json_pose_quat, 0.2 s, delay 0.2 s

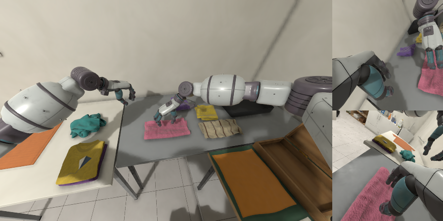R 686 -99 877, 0 3 -100, -2 100 3, 63, tips 21 17 153, 30 100 154, 6 100 154. L 789 116 1008, 14 -12 -98, -69 70 -18, 25, tips 21 -36 153, 30 -81 155, 6 -81 154. Base. Head -10 42. Camera 212 -15 1415, 73 -13 -67, -17 -98 0
{"right": {"position": [0.686, -0.099, 0.877], "rotation": [0.001, -0.012, 1.000, 0.017], "gripper": 0.063, "thumb": [0.021, 0.017, 0.153], "index": [0.030, 0.100, 0.154], "middle": [0.006, 0.100, 0.154]}, "left": {"position": [0.789, 0.116, 1.008], "rotation": [0.040, -0.380, 0.920, -0.081], "gripper": 0.025, "thumb": [0.021, -0.036, 0.153], "index": [0.030, -0.081, 0.155], "middle": [0.006, -0.081, 0.154]}, "base": [0.000, 0.000, 0.000], "head": [-0.175, 0.734]}

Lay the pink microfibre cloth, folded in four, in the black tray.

{"right": {"position": [0.687, -0.097, 0.851], "rotation": [0.001, -0.007, 1.000, 0.017], "gripper": 0.070, "thumb": [0.021, 0.014, 0.153], "index": [0.030, 0.103, 0.154], "middle": [0.006, 0.103, 0.154]}, "left": {"position": [0.789, 0.116, 1.007], "gripper": 0.024, "thumb": [0.022, -0.035, 0.153], "index": [0.030, -0.080, 0.155], "middle": [0.006, -0.080, 0.154]}, "head": [-0.176, 0.735]}
